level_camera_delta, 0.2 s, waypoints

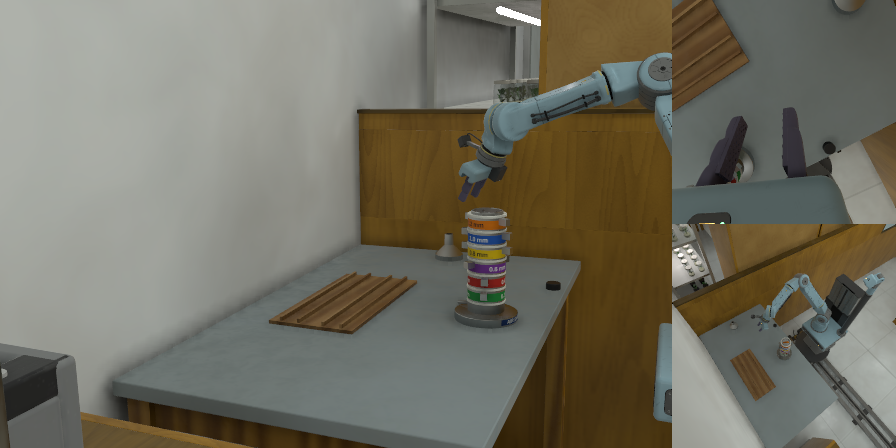R 321 277 1759, -29 87 39, 70 -8 71, 40. Base. Camera 505, 0 19 98, 100 2 0

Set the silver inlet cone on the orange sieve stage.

R499518551500508503500 B500500500
